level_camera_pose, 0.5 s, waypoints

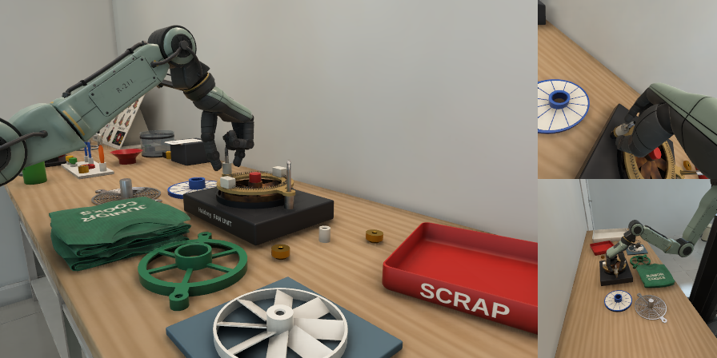R -93 165 834, 0 100 0, 76 0 65, 18, tips 19 30 149, 20 82 150, 8 52 89, -14 48 79. Base. Camera 269, 0 24 97, 100 2 0
R477541458500600500576500565018t500500500i500500500m500500500r500500500 B500500500

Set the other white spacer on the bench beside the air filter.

R477542458500600500576500564013t500505500i500496500
